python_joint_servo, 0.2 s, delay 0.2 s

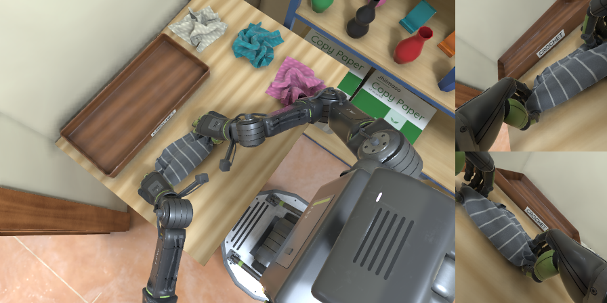R joints 30 32 -48 127 15 -89 48, 435 -101 17, 9 1 -100, 98 16 9, 32, tips 15 25 124, 21 72 125, 4 74 125, -13 70 122, -27 72 109. L joints 37 32 -52 122 21 -91 52, 449 99 18, 3 0 -100, -99 14 -3, 27, tips 15 -28 124, 21 -69 125, 4 -70 125, -12 -67 122, -27 -69 109. Torso joints 381. Base. Camera 227 96 933, 14 -21 -97, -81 -59 1
right.servo_j([0.530, 0.559, -0.835, 2.209, 0.265, -1.559, 0.845])
right.gripper.move(0.032)
right.move_thumb(0.015, 0.025, 0.124)
right.move_index(0.021, 0.072, 0.125)
right.move_middle(0.004, 0.074, 0.125)
right.move_ring(-0.013, 0.070, 0.122)
right.move_little(-0.027, 0.072, 0.109)
left.servo_j([0.653, 0.561, -0.905, 2.129, 0.361, -1.583, 0.899])
left.gripper.move(0.027)
left.move_thumb(0.015, -0.028, 0.124)
left.move_index(0.021, -0.069, 0.125)
left.move_middle(0.004, -0.070, 0.125)
left.move_ring(-0.012, -0.067, 0.122)
left.move_little(-0.027, -0.069, 0.109)
torso.move(0.381)
base.move(0.000, 0.000, 0.000)

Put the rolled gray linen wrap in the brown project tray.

right.gripper.move(0.017)
right.move_thumb(0.016, 0.036, 0.122)
right.move_index(0.021, 0.065, 0.123)
right.move_middle(0.004, 0.068, 0.124)
right.move_ring(-0.013, 0.066, 0.122)
right.move_little(-0.027, 0.069, 0.109)
left.servo_j([0.651, 0.563, -0.905, 2.127, 0.361, -1.578, 0.899])
left.gripper.move(0.029)
left.move_thumb(0.015, -0.025, 0.125)
left.move_index(0.021, -0.069, 0.126)
left.move_middle(0.004, -0.069, 0.126)
left.move_little(-0.028, -0.069, 0.109)
